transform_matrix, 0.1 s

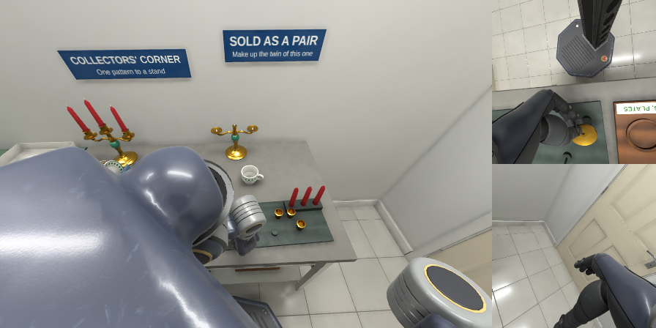R 398 -339 192, 0 0 -100, 100 0 0, 96, tips 15 -12 123, 21 106 124, 4 106 125, -13 107 122, -28 104 102. L 179 291 67, 1 70 -71, 1 71 70, 0, tips 14 -41 125, 24 -52 126, 6 -55 125, -10 -43 56, -22 -41 51. Base. Head 55 46. Camera 78 66 663, 40 57 -72, 82 -57 0
right matrix: 0.000 1.000 -0.003 0.398 1.000 0.000 0.001 -0.339 0.001 -0.003 -1.000 0.192; gripper: 0.096; thumb: 0.015 -0.012 0.123; index: 0.021 0.106 0.124; middle: 0.004 0.106 0.125; ring: -0.013 0.107 0.122; little: -0.028 0.104 0.102
left matrix: -1.000 0.008 0.009 0.179 0.012 0.710 0.704 0.291 -0.001 0.704 -0.710 0.067; gripper: 0.000; thumb: 0.014 -0.041 0.125; index: 0.024 -0.052 0.126; middle: 0.006 -0.055 0.125; ring: -0.010 -0.043 0.056; little: -0.022 -0.041 0.051
base: 0.000 0.000 0.000
head: 0.963 0.804

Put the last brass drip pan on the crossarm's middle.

right matrix: 0.000 1.000 -0.002 0.398 1.000 0.000 0.001 -0.339 0.001 -0.002 -1.000 0.192
left matrix: -0.999 0.008 0.033 0.198 0.029 0.681 0.732 0.323 -0.017 0.733 -0.680 0.070; thumb: 0.016 -0.051 0.121; index: 0.023 -0.047 0.124; middle: 0.006 -0.052 0.123; little: -0.021 -0.041 0.051
